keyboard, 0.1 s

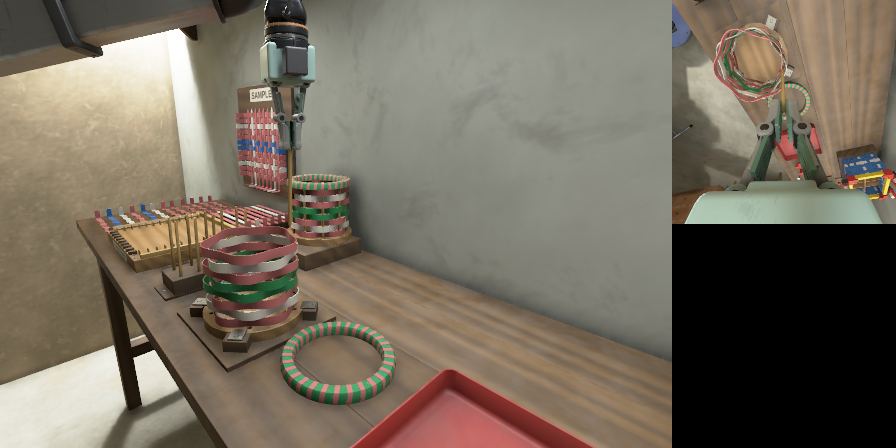R -73 25 566, 0 100 0, 91 0 41, 5. Base. Camera 327, 0 28 96, 100 0 0

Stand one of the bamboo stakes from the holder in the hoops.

> f2 l1 x5
